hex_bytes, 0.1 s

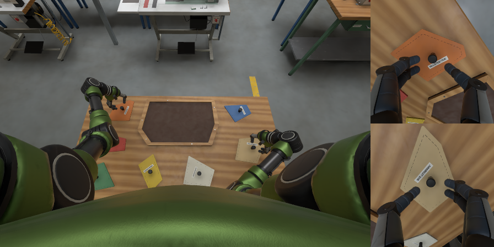R 421 849 235, 3 100 -4, 62 -5 -78, 48, tips 0 -33 145, 12 32 146, -12 32 146. L -435 848 515, -4 100 -3, 78 5 62, 48, tips 0 33 146, 12 -32 146, -12 -32 146. Base. Head 0 66. Camera 1781, 0 91 41, 100 0 0

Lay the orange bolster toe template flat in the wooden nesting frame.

8008008008008008009D98008008008008008008008008008008008008008008009D4800800800800800800800800800800800800800800
